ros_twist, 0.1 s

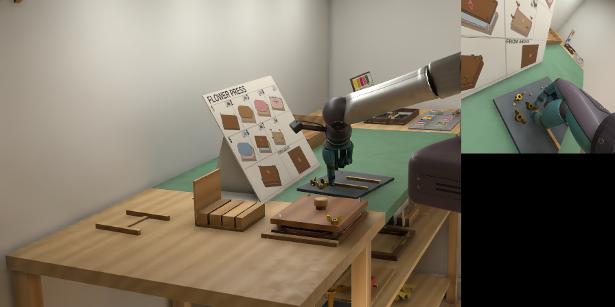R 666 -297 27, 7 -8 -99, 64 -76 11, 5, tips 15 32 124, 16 61 125, 6 43 75, -10 40 66, -21 39 59. Base. Camera -477 1111 505, 72 -66 -22, -68 -73 -4

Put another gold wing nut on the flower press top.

twist: {linear: {x: 0.000, y: 0.000, z: 0.000}, angular: {x: 0.00, y: 0.00, z: 0.00}}
gripper: {position: 0.000}
thumb: {thumb_x: 0.000, thumb_y: 0.000, thumb_z: 0.000}
index: {index_x: 0.000, index_y: 0.000, index_z: 0.000}
middle: {middle_x: 0.000, middle_y: 0.000, middle_z: 0.000}
ring: {ring_x: 0.000, ring_y: 0.000, ring_z: 0.000}
little: {little_x: 0.000, little_y: 0.000, little_z: 0.000}
cmd_vel: {linear: {x: 0.000, y: 0.000}, angular: {z: 0.00}}
